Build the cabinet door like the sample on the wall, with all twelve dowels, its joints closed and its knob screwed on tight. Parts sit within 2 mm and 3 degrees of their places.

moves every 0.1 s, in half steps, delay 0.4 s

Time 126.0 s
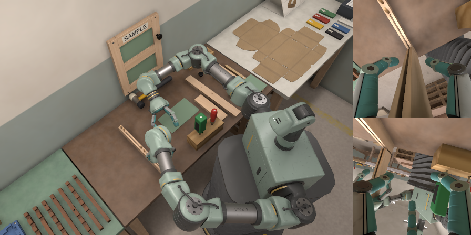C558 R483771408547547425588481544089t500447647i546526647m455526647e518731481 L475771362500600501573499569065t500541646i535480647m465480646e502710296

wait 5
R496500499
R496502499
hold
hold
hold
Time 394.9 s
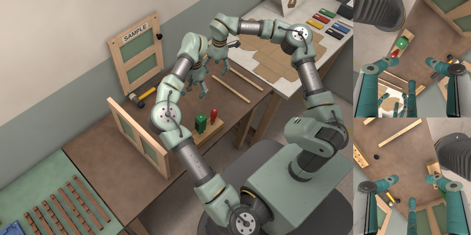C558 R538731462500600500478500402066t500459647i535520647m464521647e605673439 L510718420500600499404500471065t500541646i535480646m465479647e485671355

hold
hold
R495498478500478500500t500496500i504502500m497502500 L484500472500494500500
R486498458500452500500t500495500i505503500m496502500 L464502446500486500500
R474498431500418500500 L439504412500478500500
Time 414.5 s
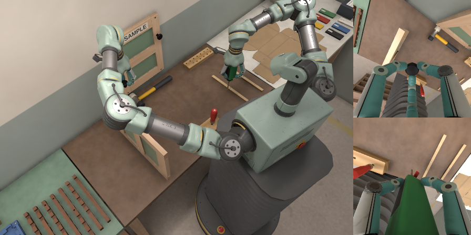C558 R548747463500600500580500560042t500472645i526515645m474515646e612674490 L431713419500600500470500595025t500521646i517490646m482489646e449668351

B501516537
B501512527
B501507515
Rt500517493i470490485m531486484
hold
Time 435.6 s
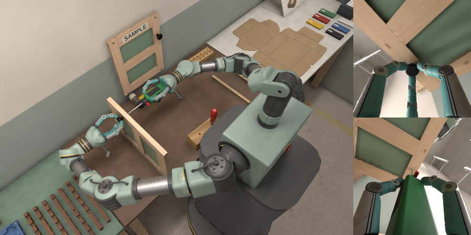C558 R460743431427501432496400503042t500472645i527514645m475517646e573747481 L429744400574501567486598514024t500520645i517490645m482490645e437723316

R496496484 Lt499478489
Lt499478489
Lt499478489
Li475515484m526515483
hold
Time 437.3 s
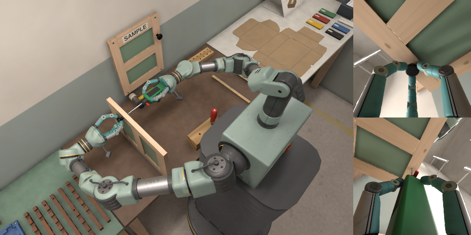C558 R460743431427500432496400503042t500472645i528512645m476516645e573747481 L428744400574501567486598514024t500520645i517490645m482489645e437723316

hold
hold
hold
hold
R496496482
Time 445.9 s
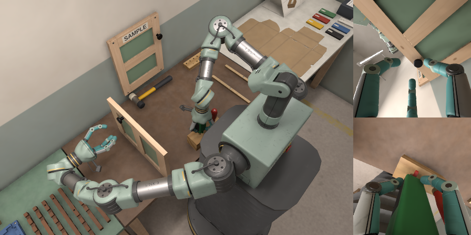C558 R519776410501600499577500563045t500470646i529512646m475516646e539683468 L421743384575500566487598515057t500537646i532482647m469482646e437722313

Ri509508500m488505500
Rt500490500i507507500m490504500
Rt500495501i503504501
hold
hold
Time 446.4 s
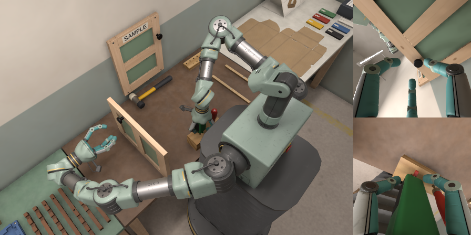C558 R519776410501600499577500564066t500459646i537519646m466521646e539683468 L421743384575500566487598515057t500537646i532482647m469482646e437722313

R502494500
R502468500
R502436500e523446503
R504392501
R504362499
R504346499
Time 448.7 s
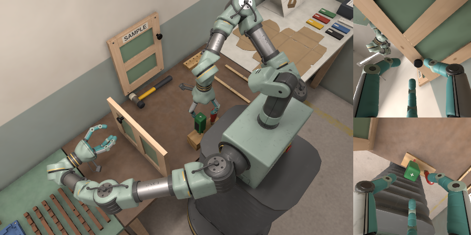C558 R519738410501600499577500563076t500454647i540523647m461523646e554657467 L421743384575500566487598515057t500537646i532482647m469482646e437722313

done
